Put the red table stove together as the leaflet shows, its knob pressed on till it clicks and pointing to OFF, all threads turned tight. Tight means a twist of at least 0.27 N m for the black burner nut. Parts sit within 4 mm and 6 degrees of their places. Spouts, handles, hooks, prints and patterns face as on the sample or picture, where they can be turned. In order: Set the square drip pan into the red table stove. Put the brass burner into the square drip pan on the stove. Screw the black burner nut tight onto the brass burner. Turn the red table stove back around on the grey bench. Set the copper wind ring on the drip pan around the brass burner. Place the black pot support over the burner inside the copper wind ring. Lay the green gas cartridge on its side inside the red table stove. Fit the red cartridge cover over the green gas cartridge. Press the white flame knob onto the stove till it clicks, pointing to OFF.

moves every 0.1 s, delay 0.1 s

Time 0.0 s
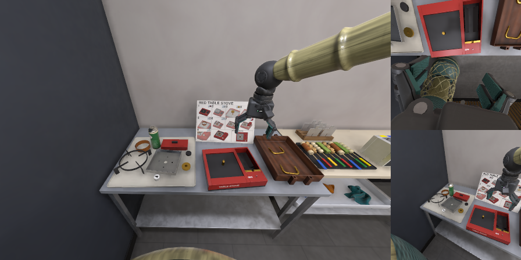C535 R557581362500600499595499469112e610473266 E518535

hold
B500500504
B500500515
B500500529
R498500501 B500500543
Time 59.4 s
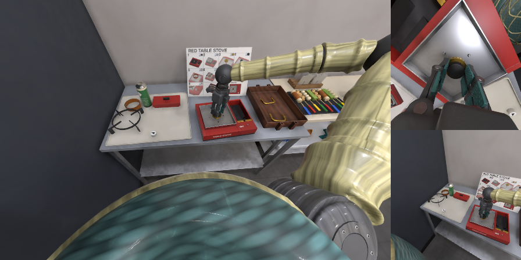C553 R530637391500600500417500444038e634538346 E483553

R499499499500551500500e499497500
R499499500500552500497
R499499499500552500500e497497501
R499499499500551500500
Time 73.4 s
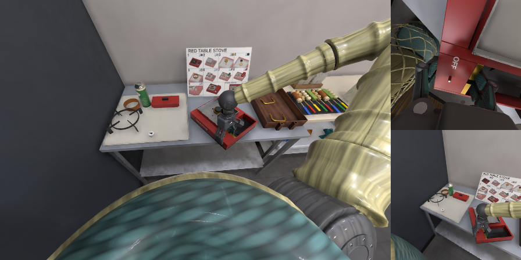C553 R545649354511599488569501572077e633522339 E483553

R532497509501478500500e530512474
R531497511502479500500e527511474
R529497513502479500500e523511476
R526497515501479500500e522511478
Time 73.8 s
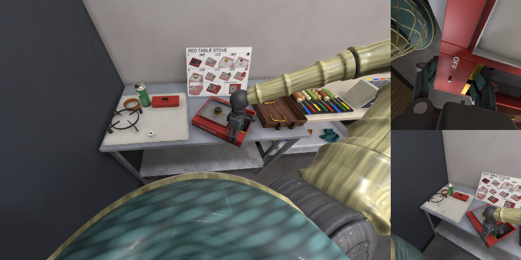C553 R558649359515599492541501591077e645526329 E483553

R524497517501479500500e520510480
R522497519501479500500
R519497521501480500500
R515497521501481500500
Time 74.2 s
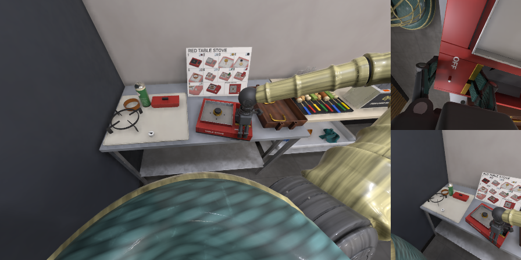C553 R567649367516599497513501599077e651530323 E483553

R511496518501483500500e506505493
R508496515501486500500e505505495
R504498511501491501500e504503496
R501499507501495502500e502503497
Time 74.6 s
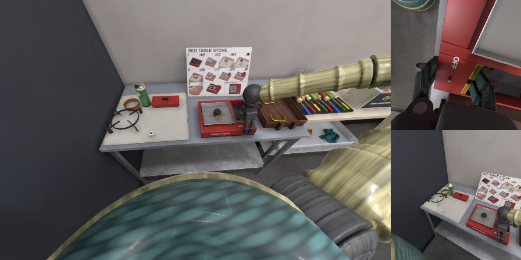C553 R573649374517599501489501599077e653531321 E483553

R500500503501497502500e505505495
R500503501501498502515
R499502500501499502500
hold
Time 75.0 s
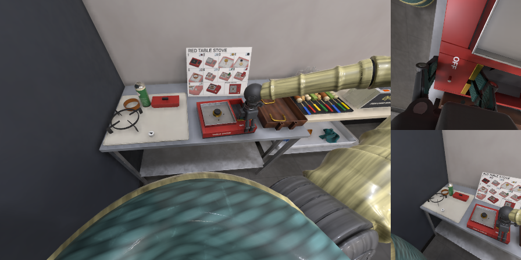C553 R573650376515599501486501599080e653532321 E483553

hold
R500500499
hold
hold
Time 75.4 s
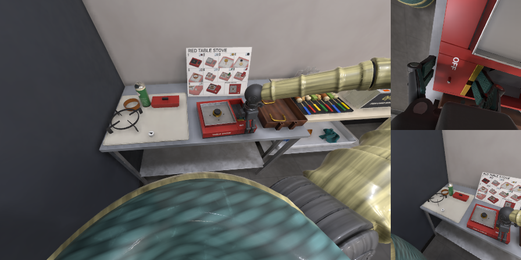C553 R573650376514599502485500599092e654533320 E483553

hold
R500493500
R499485500
R496475499e503494491
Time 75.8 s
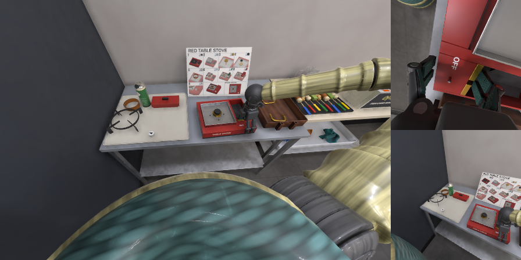C553 R573648376513599502485500599092e655532319 E483553

R491469500500500500520e501490493
R477468501500499500500e487478507
R461470503499498500500e471467522
R450473504499498500500e461463530
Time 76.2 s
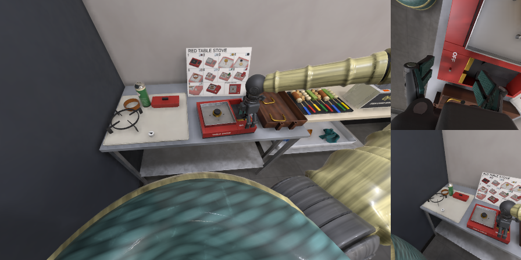C553 R566636376513599503484500599112e648523322 E483553

R444474504499497501500e457465531
R442476504499495501500e455469531
R442479505499494502500e454474529
R441481507499494502500e454477527
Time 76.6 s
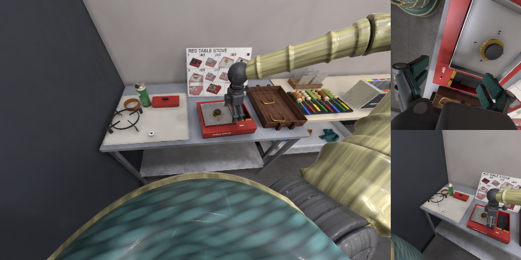C553 R542625378513599502479501598112e629508335 E483553

R441481507499494502500e453480525
R440482506499494502500e453483524
R440483507500494502500e453486522
R440485508500494502500e453489521
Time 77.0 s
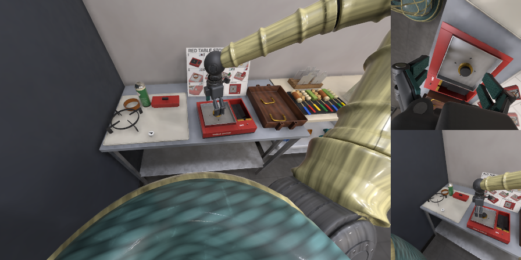C553 R516617381511599501470502595112e607500346 E483553

R440486508499494503500e453492520
R439486508499494503500e452494518
R440488509499494502500e452497517
R440489509500494502500e451500517
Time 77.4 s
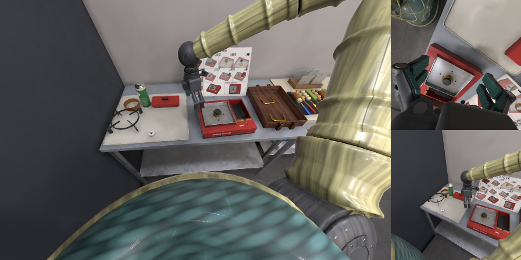C553 R487610384509600501460503592112e585497354 E483553

R439490510500494502500e452501516
R439492511500494502500e451504515
R440494512500494502500e451507513
R440495513500494502500e451509512
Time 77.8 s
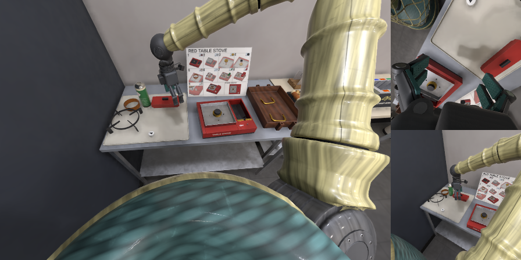C553 R464607388507600501453503588112e563498360 E483553

R440496513500494502500e451512511
R439498514500494502500e450514510
R440501515500494502500e449517509
R440504517500494502500e449520508
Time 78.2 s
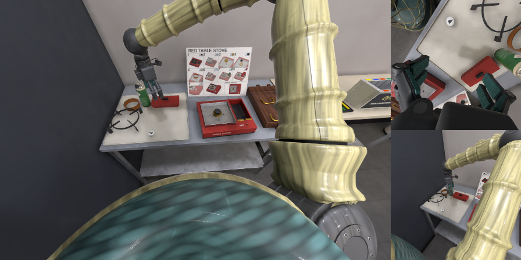C553 R437605393506600500445503583112e540504364 E483553

R441507518500494502500e449524507
R442511520500494502500e449528506
R444515522501494502500e449531504
R447520525501494502500e450536502
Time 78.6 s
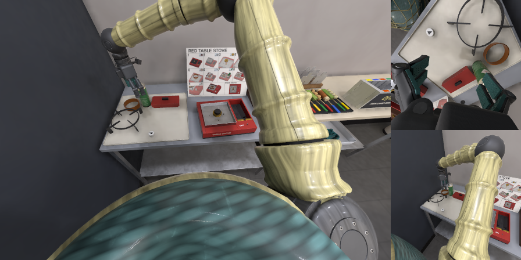C553 R412609401504600499437503578112e517517367 E483553

R451525526501494502500e451540501
R457532528501495502500e455544500
R464535529501495502500
R476533525501496502500
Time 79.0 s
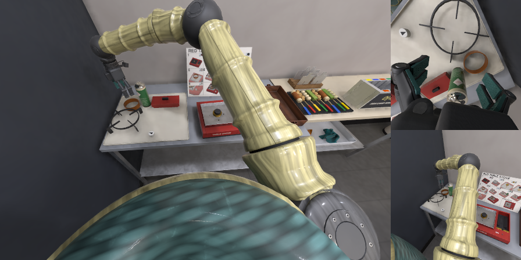C553 R391621412502600499431502572112e496536367 E483553

R486528520502497502500
R493524520
R497524522501499501500
R498531522
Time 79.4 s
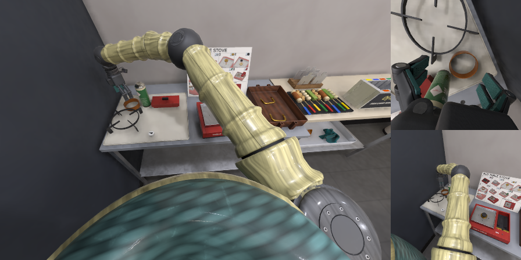C553 R385632421500600499428501569112e488548366 E483553

R499536520501499500500
R500530513e491528500
R500519505
R501509501
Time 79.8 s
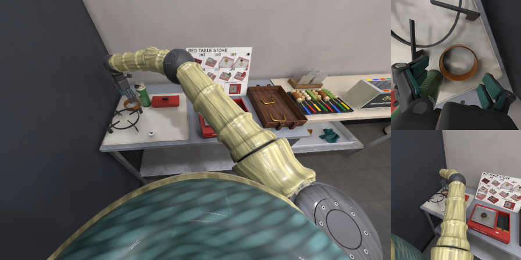C553 R384646427500600499427501568112e484560365 E483553

hold
hold
hold
R498506501
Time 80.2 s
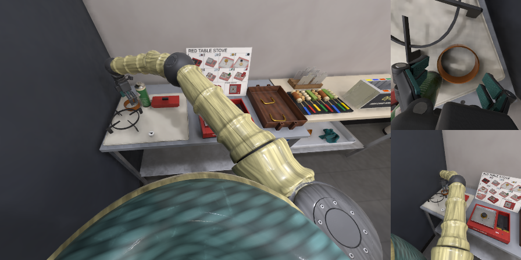C553 R384647428500600500427500568112e484560366 E483553

R497514501
R496522501
R497525501
R499521500
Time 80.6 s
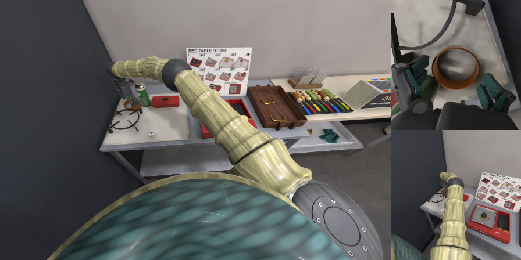C553 R383656428500600500427500568112e480567364 E483553

R500513500
R500505500501500500500
hold
hold
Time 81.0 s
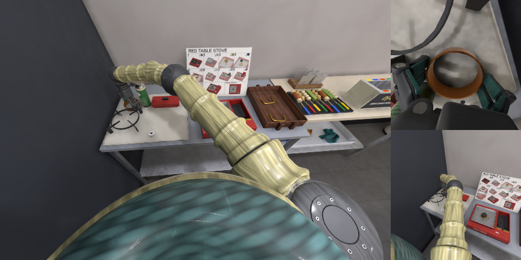C553 R383659428500600500427500568112e480569364 E483553

R500500500500500500485
hold
hold
hold
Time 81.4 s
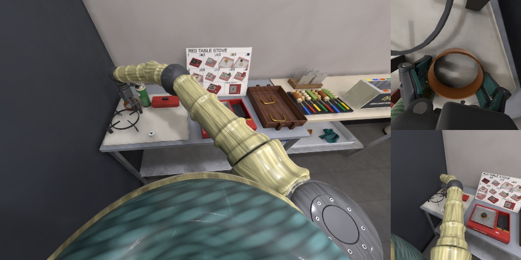C553 R382659428500600500427500568103e480569364 E483553

R500500500
hold
R500500500500500500490
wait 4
R500493500
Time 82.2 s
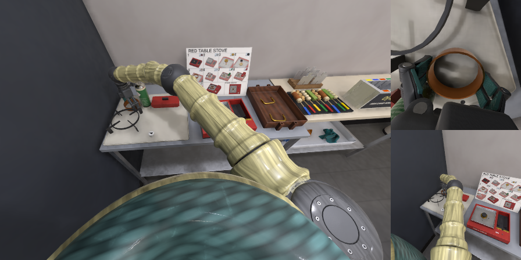C553 R383659428500600500427500568103e480569364 E483553

R500484500
R500470500
R500461499e507478502
R500464498
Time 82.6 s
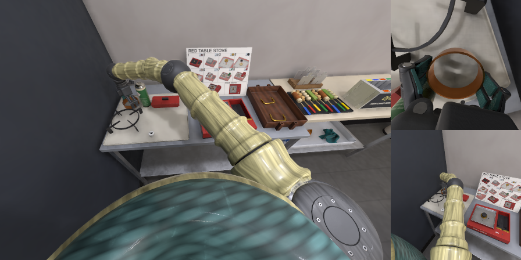C553 R383650428500600501427499568103e482562364 E483553

R500473495
R501480483
R502484472
R505486470
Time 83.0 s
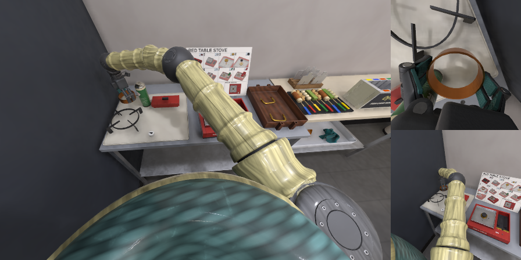C553 R383639423500600501427500568103e487550365 E483553

R510487472e522474506
R520486468e532468508
R531484463e540462508
R540482461e547460506
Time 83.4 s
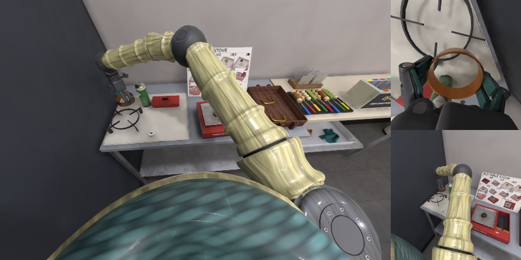C553 R390633409500600501427499568103e500535368 E483553

R546484463e550463505
R551488468
R554489471
R556491473
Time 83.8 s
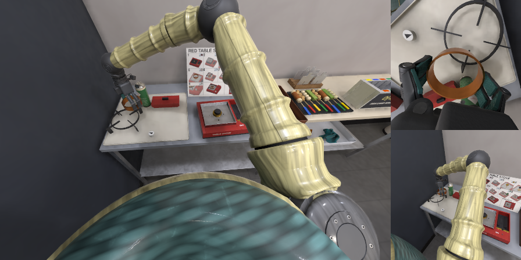C553 R410627394499600501427499568103e522519369 E483553

R558492476e553477498
R558494479e554482498
R559495482e554483495
R560496484e554485493
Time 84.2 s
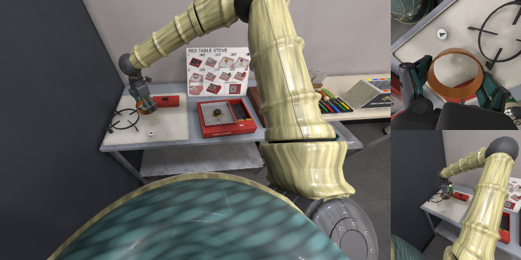C553 R436624384499600501427499568103e545509368 E483553

R560497485e555488492
R561498487e556491490
R562499489e557494488
R562500492e558497486
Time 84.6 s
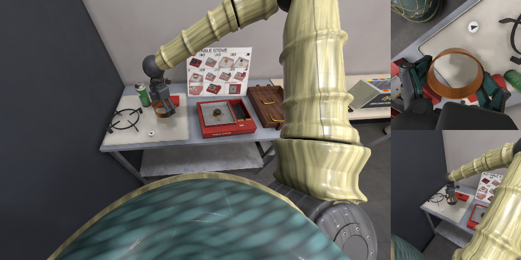C553 R462622378499600501427499568103e570505363 E483553

R562501494e559500485
R562503496e559504483
R563504499e560508481
R563506503e559512479
